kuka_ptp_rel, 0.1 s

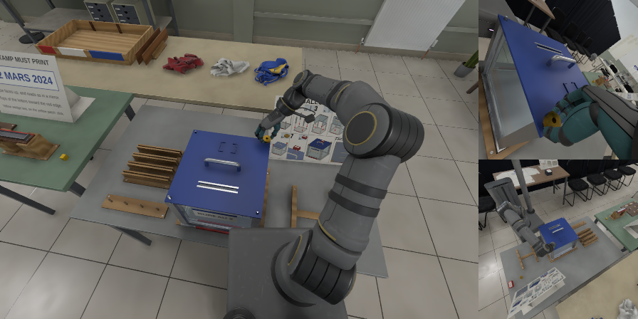R joints 30 38 35 85 15 74 -113, 475 57 268, 0 0 -100, -31 95 0, 21, tips 13 23 104, 18 58 105, 3 56 105. Torso joints 579. Base. Head 0 56. Camera 11 159 819, 56 0 -83, 0 -100 0

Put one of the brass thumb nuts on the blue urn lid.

PTP_REL {A1 0.10, A2 -0.15, A3 0.03, A4 0.35, A5 0.06, A6 -0.18, A7 -0.10}
GRIP(6.0)
